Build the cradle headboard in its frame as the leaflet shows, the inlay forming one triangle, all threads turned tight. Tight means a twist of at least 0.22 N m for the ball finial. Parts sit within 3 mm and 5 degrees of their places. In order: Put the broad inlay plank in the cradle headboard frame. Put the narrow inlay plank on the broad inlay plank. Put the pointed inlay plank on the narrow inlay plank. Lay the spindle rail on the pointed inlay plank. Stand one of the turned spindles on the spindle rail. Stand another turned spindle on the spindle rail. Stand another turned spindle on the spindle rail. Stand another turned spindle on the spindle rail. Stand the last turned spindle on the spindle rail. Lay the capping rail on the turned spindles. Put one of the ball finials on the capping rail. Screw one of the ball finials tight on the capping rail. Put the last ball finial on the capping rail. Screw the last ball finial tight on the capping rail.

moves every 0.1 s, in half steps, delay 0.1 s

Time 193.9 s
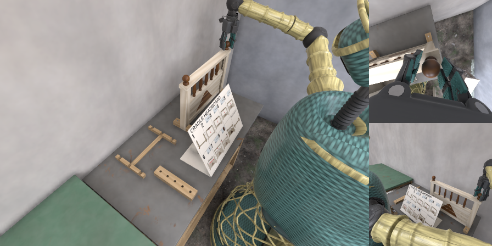C547 R567639542500600500588500547047e681615519

R500500500500476500460
R498500497500532500490
R499500496500580500490
R499500496499600498490
R499500496499604498500
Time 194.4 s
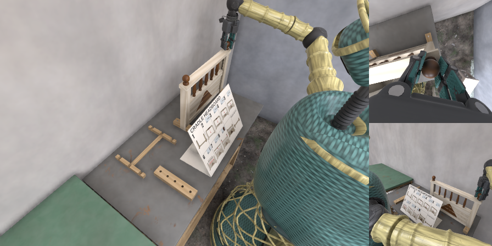C547 R567639543499600500595500531031e681616519

R499500496500604500500e500500500
R499500496500604500500
R501500497500604500500
R501500497500602500500
R501500497500606500500e496498501
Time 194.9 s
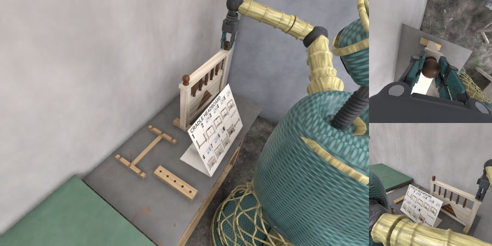C547 R567639543500600500574500432031e681614518

R499500496500606500500
R499500496500604500500
R499500496499604498500
R501500497500604500500
R499500496500604500500e500500500
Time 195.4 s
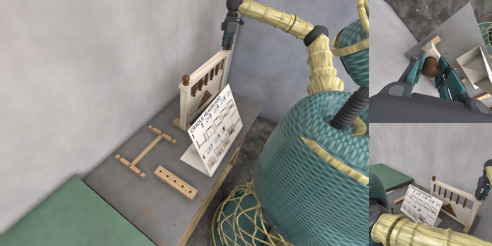C547 R567639543500600500496500400031e681613518

R501500497500606500500
R499500496500604500500
R499500496500604500500
R499500496500604500500e500500500
R499500496500604500500
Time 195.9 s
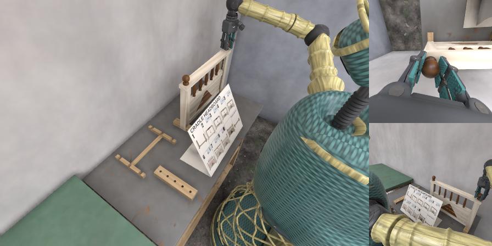C547 R567639543500600500410500456031e681612518

R499500496500604500500
R499500496500604500500
R499500496500602500500
R499500496500604500500e500500500
R499500496500604500500
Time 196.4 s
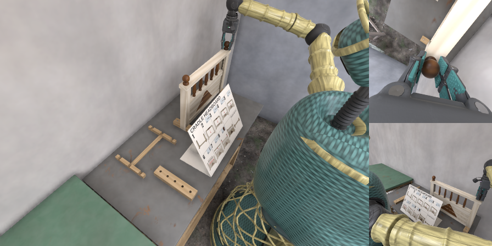C547 R567639543500600500412500548031e681611517

R499500496500604500500
R499500496500606500500
R499500496500604500500
R499500496500572500500e500500500
R499500496500532500500
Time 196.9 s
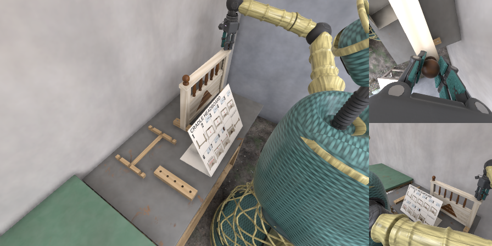C547 R567639543500600500478500597031e682609517

hold
R499500496500502500500
R499498498500500500500
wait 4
R499498496500496500517
R499498496500484500500
